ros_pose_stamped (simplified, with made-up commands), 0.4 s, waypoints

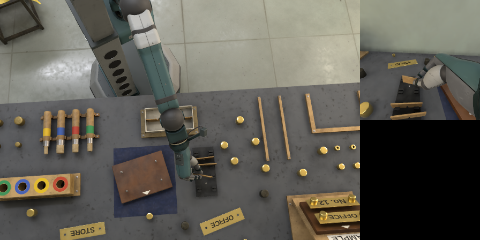R -44 -759 84, 38 -45 -81, -74 -67 2, 0, tips 15 40 125, 16 53 126, 7 45 65. Base. Camera -168 -826 1207, 14 23 -96, 87 -49 1
pose: {position: {x: -0.0443, y: -0.7591, z: 0.0837}, orientation: {x: 0.871, y: -0.381, z: 0.279, w: 0.136}}
gripper: {position: 0.0000}
thumb: {thumb_x: 0.0152, thumb_y: 0.0395, thumb_z: 0.1245}
index: {index_x: 0.0164, index_y: 0.0529, index_z: 0.1258}
middle: {middle_x: 0.0067, middle_y: 0.0448, middle_z: 0.0646}
base: {forward: 0.0000, left: 0.0000, turn_left: 0.000}

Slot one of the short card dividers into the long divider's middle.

pose: {position: {x: -0.0442, y: -0.7597, z: 0.0836}, orientation: {x: 0.872, y: -0.379, z: 0.281, w: 0.135}}
thumb: {thumb_x: 0.0162, thumb_y: 0.0467, thumb_z: 0.1224}
index: {index_x: 0.0178, index_y: 0.0457, index_z: 0.1230}
middle: {middle_x: 0.0067, middle_y: 0.0448, middle_z: 0.0645}
base: {forward: 0.1010, left: -0.0077, turn_left: -0.160}
